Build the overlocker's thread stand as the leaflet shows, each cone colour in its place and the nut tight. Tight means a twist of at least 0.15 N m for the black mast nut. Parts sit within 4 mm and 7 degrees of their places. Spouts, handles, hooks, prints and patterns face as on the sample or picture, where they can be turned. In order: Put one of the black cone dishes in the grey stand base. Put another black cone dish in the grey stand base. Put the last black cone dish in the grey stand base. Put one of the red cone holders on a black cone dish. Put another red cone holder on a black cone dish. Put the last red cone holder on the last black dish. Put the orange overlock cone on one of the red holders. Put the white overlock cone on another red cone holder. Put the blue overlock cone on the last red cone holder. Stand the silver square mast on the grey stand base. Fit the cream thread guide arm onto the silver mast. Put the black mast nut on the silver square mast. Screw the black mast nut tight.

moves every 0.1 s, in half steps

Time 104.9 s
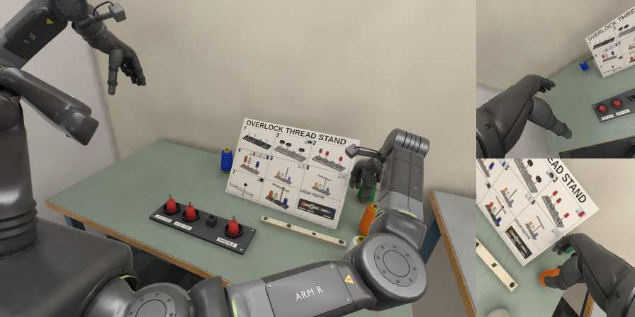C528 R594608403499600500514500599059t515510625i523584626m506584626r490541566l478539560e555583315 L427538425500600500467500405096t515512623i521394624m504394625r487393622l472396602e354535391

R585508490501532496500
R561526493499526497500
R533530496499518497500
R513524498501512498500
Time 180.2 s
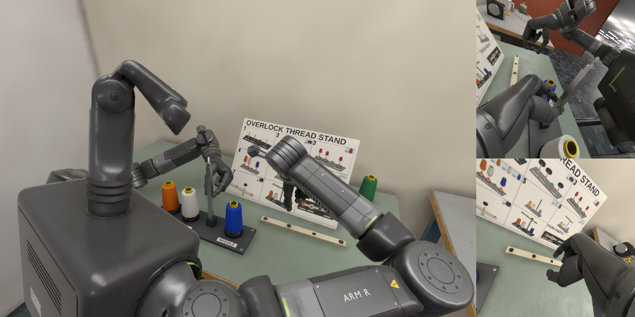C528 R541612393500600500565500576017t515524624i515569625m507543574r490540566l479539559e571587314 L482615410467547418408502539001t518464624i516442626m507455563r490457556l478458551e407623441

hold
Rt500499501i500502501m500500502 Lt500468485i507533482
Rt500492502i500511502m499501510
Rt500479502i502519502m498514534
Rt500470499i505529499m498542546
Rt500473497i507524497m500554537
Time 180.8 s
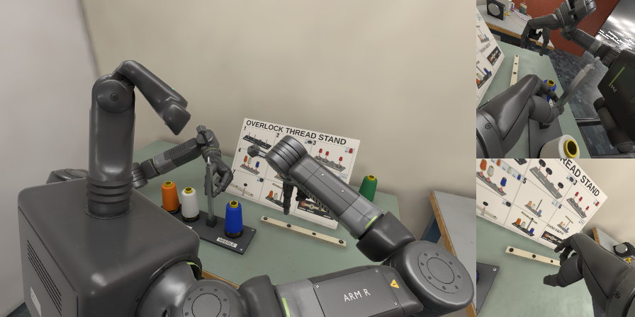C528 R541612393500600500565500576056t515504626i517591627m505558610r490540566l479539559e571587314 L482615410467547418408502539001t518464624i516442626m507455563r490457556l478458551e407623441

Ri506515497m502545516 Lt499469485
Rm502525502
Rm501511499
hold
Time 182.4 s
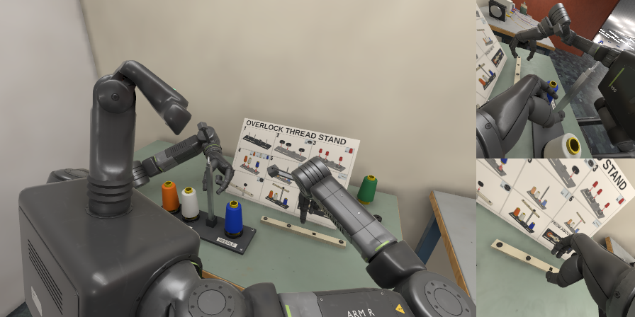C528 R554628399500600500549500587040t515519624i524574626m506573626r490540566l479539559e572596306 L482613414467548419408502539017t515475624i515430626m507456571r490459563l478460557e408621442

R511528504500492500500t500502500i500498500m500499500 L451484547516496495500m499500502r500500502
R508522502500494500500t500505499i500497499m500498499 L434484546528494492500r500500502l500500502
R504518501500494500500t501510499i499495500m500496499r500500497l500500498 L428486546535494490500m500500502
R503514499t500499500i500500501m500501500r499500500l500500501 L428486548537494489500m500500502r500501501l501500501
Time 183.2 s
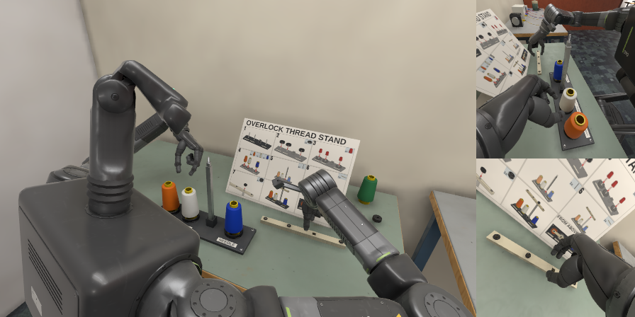C528 R556635400500600500542500591036t515522624i524572626m506572625r490540566l479539559e572600303 L456609435482582445405499530017t515475624i515430626m506457574r491460566l479461559e382609443

R498500499 L429488544537492489500
R499500497500498500500 L429490544537494491500
L428490546537494491500
L429490544537492489500
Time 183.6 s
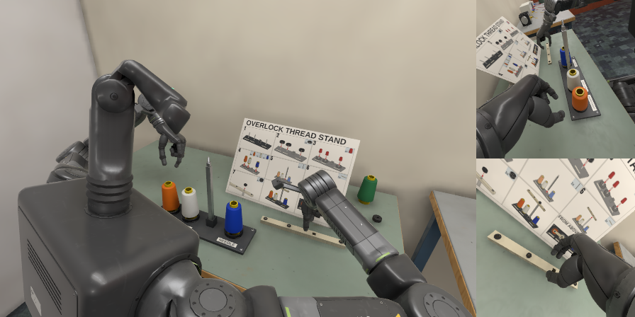C528 R556635400500600500542500591036t515521624i524572626m506572625r490540566l479539560e572600303 L442608445490594468403498525017t515475624i515430626m506457574r491460566l479461559e366602437

L429490544537492489500
L429490542537494491500
L438492536532494492500
L451492528525496494500e434396432
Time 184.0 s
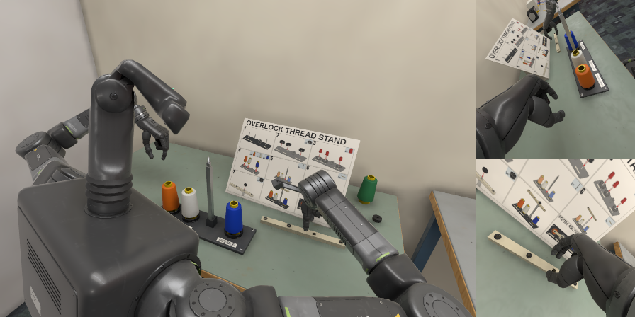C528 R556635400500600500542500591036t515521624i524572626m506572625r490540566l479539560e572600303 L428607455498600493402500519017t515475624i515430626m506457574r491460566l479461559e347586425

L469494517516496495500e464430455
hold
L498498499503500499500
hold
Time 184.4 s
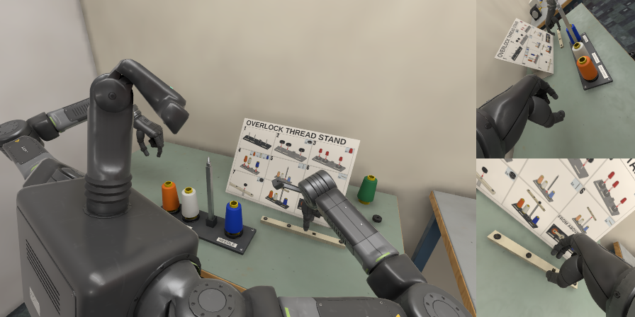C528 R556635400500600500542500591036t515521624i524572626m506572625r490540566l479539560e572600303 L424606458501600500402501518017t515475624i515430626m506457574r491460566l479461559e343577419

hold
hold
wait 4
R501510496
R501524496502502501500t500503500i500496499m500498500
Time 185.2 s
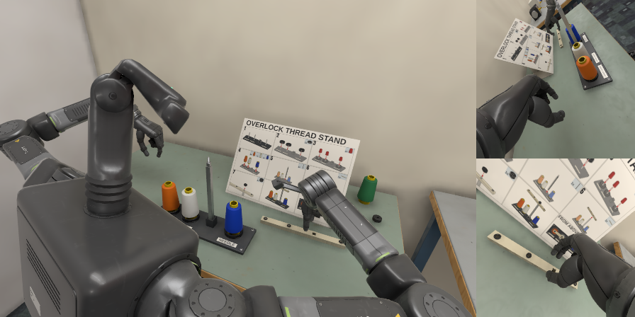C528 R556636400500600500542500591036t515521624i524572626m506572625r490540566l479539560e571600303 L424606458500600500402500518017t515475624i515430626m506457574r491460566l479461559e343577419

R499534496t500505500i500494499m500496500e499512496
R499536497m500496500e499510496
R501530498t500504500i500496500m500496500
R501522498t500503500i500497500m500496500 L499496496
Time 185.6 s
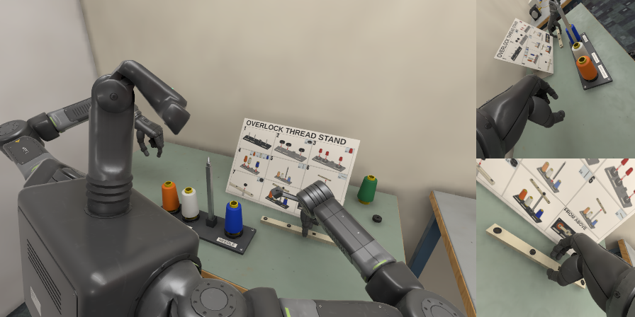C528 R556643400500600500542500591026t515526624i524566625m506568625r490540566l479539560e571602302 L424606458500600500402500518017t515475624i515430626m506457574r491460566l479461559e343577419

R501512498t500503500i500497500m500496500
Rt500503500i500496500m500496500
Rt500504500m500496500
R499498497t500499500i500501500m500495500
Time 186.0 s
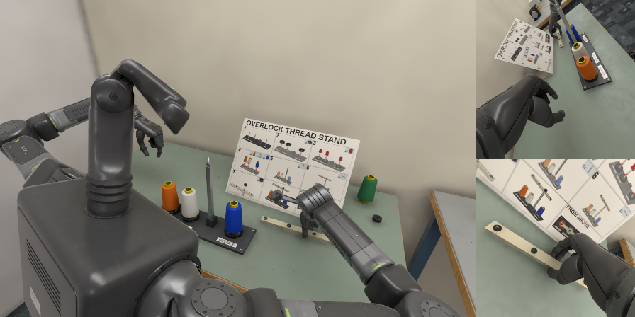C528 R556645400500600500542500591020t515528624i524563625m506563625r490540566l479539560e571603302 L424606457500600500402500518017t515475624i515430626m506457574r491460566l479461559e343577418

Rt501506498i500498499m500498499r500500499
Rt501513496i499495498m500496497r500500497l500500497
Rt502520494i499492498m500493496l501500497
R501488498t501517495r500500497
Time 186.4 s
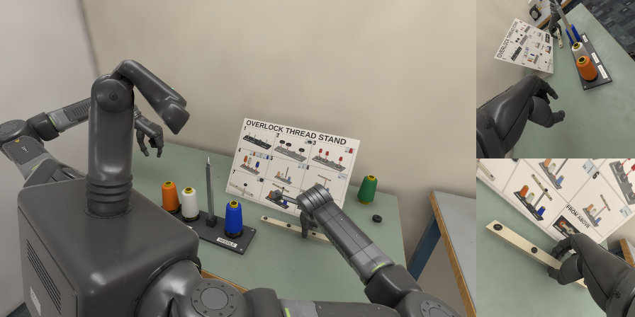C528 R556645400500600500542500591017t515531624i524563625m507563625r490540563l479539557e571603302 L424606457500600500402500518017t515475624i515430626m506457574r491460566l479461559e343577419

R501470498i499492498r500500497l501501498
R498448499501502498500m499492497r500500497l500500498
R493430502r500500497l500500498
R477420512500500500500r500500497l500500498
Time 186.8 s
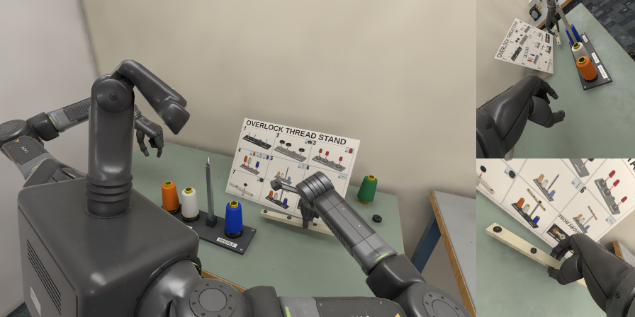C528 R555634400500600501543499590017t515530624i524563625m506563625r490540560l479540554e572600304 L424606457500600500402500518017t515475624i515430626m506457574r491460566l479461559e343577418

R453418527
R433422539r500501498l500501498e492460575
R424426545
R422428544
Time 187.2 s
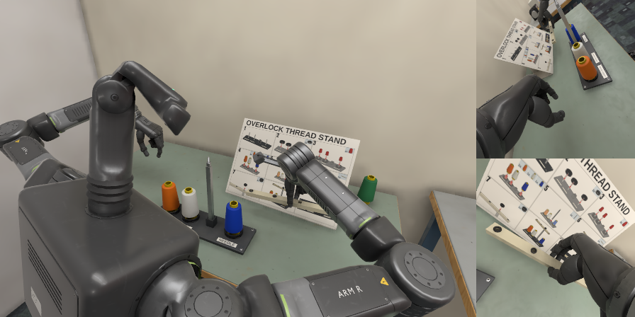C528 R542619409500600500543500590017t515530624i524562625m506563625r491541558l479541552e570592317 L424607458500600500402500518017t515475624i515430626m506457574r491460566l479461559e343577419

R421428543t502516495r499501499l500501499
R418430538
R415432533
R413428526r500501499e458446570
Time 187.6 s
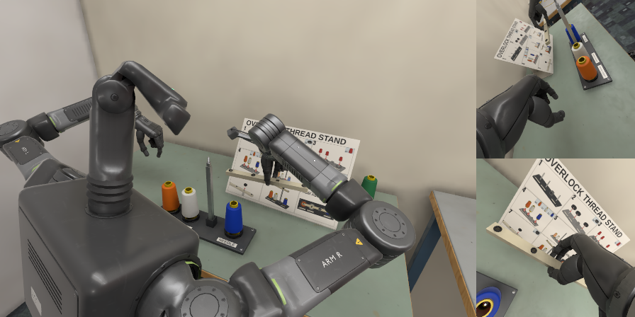C528 R525605417500600500543500590017t515530624i524563625m506563625r490541557l478542552e563584335 L424606457500600500402500518017t515475624i515430626m506457574r491460566l479461559e343577419

R415428516
R411426507
R410430500e451434547
R410428492e451404526
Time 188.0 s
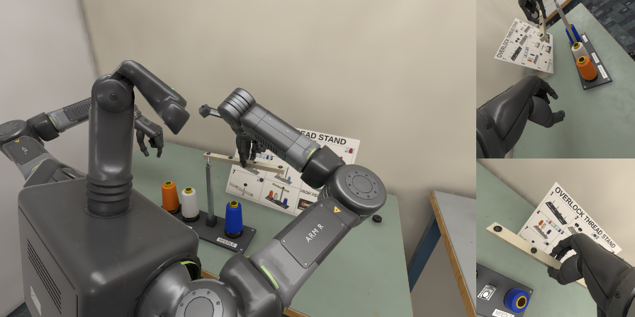C528 R506591419500600500543500590017t515530624i524563625m506563625r490542556l478542551e554572346 L424606457500600500402500518017t515475624i515430626m506457574r491460566l479461559e343577419

R411428483e448386510
R409430476e444382496
R409436475e437398498
R411444475e437416500
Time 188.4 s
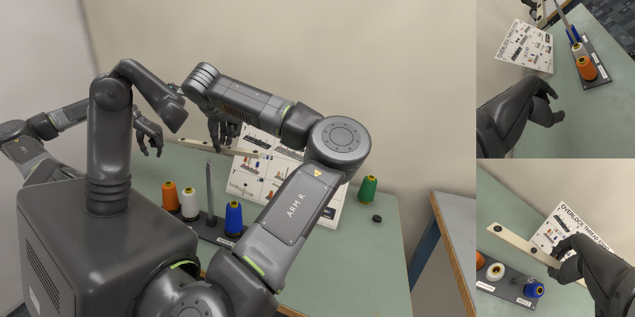C528 R488577414500600500543499590017t515530624i524563625m506562625r490542556l478542551e542548347 L424606457500600500402500518017t515475624i515430626m506457574r491460566l479461559e343577418

R420462476499502502500e441436502
R439478480e455458502
R461500485e475484506
R480510491
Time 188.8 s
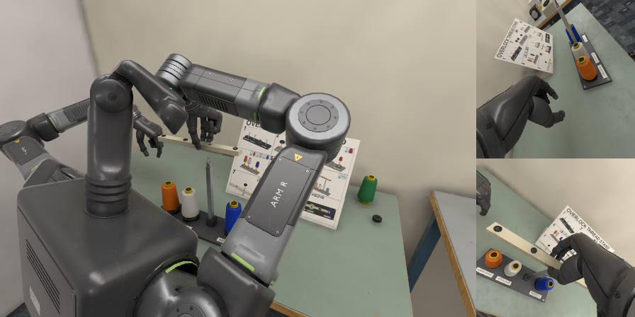C528 R476575411500600500544500590017t515530624i524563625m506562625r490542556l478542551e533539347 L424606457500600500402500518017t515475624i515430626m506457574r491460566l479461559e343578419

R493510496
R499506497
hold
R499500496
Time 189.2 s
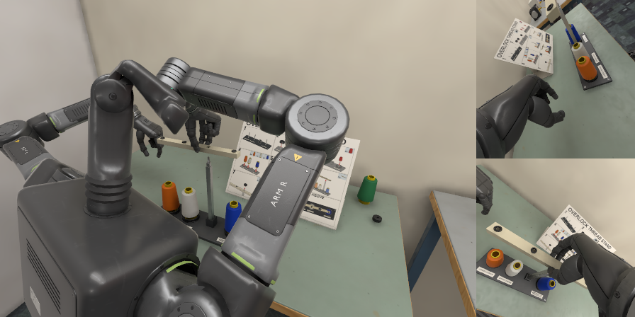C528 R476576411500600500544500590017t515530624i524563625m506562625r490542556l478542551e533540348 L424606457500600500402500518017t515475624i515430626m506457574r491460566l479461559e343577419

hold
Rt501516495i498491497r500501499
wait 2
R501506496505498504500
R500516494506498506500
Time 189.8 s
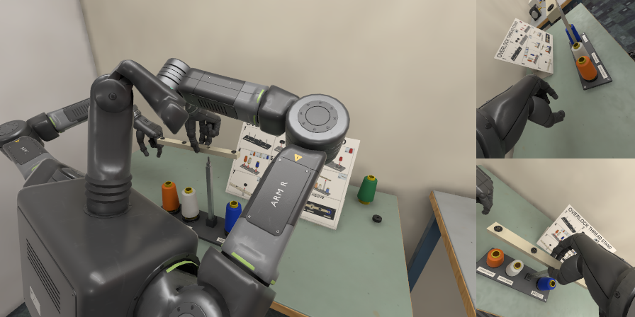C528 R475577411499600501543499590017t515530624i523562625m506562625r490543556l478542551e533540348 L424606457500600500402500518017t515475624i515430626m506457574r491460566l479461559e343577419

R500520494
R502518494
R507514498502500501500
R510510501
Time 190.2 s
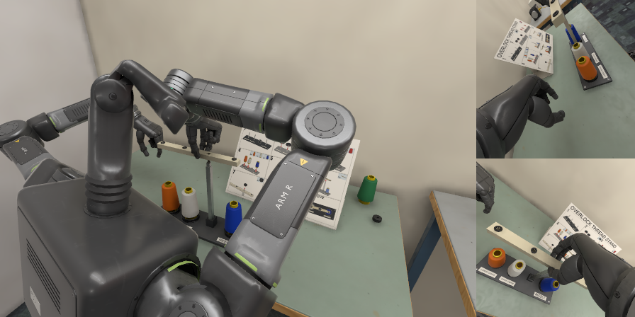C528 R476581411497600503543498590017t515530624i523562625m506562625r490543556l478542551e536543348 L424606457500600500402500518017t515475624i515430626m506457574r491460566l479461559e343577419

R508506501
R503504499
R497504495
R496504494
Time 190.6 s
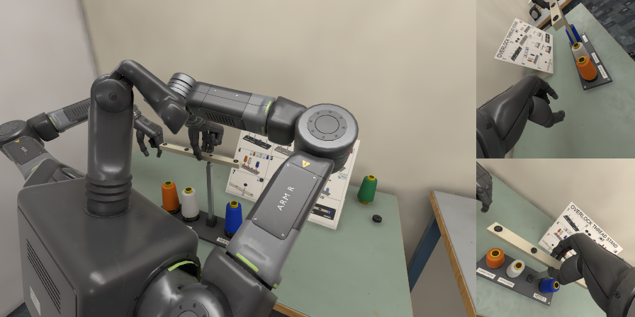C528 R477583411497600503543498590017t515530624i523562625m506562625r490543556l478542551e537544348 L424606457500600500402500518017t515475624i515430626m506457574r491460566l479461559e343577419

R496504494
R499504497
R499508497
R501510498
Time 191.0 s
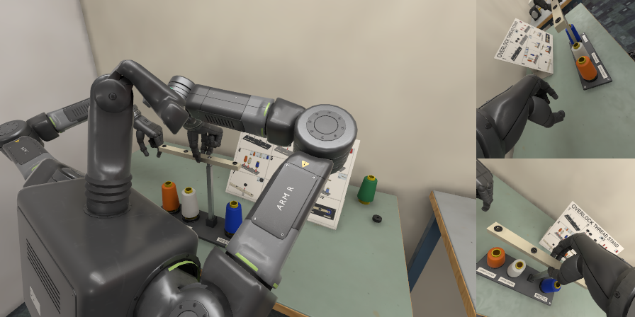C528 R476584411497600504543498590017t515530624i523562625m506562625r490543556l478542551e537544348 L424606457500600500402500518017t515475624i515430626m506457574r491460566l479461559e343577419

R501512496
R501510496
hold
R499500497
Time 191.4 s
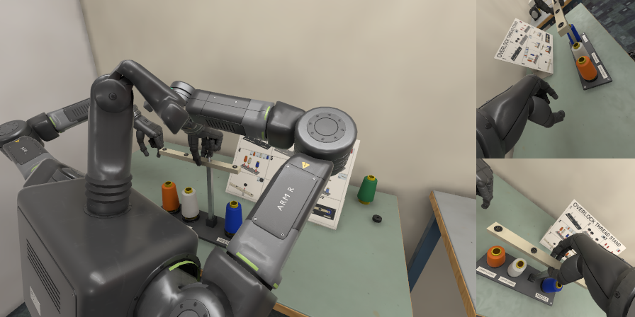C528 R476587411497600503543498590017t515530624i523562625m506562625r490543556l478542551e537545349 L424606457500600500402500518017t515475624i515430626m506457574r491460566l479461559e343577419

hold
hold
hold
R499500496t501515496i500492497m500494498
R497502495499498502500t500511497i500494498m500495498
